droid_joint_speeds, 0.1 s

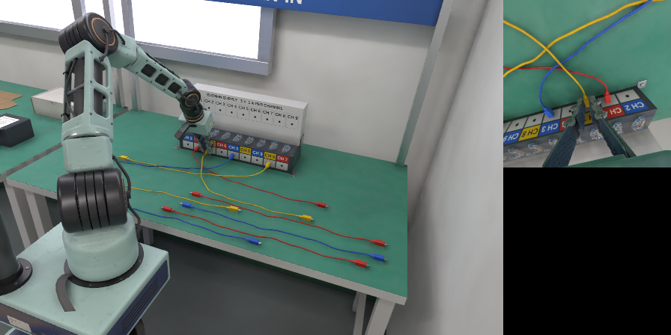R joints -40 49 -43 96 61 26 -35, 685 89 45, 49 -1 -87, 1 100 0, 11. Torso joints 290. Base. Camera -406 -434 674, 82 26 -50, 34 -94 6

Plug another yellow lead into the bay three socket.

[0.04, 0.11, -0.04, -0.19, -0.06, 0.11, 0.11, 1.00, 0.000, 0.000, 0.000, 0.00]
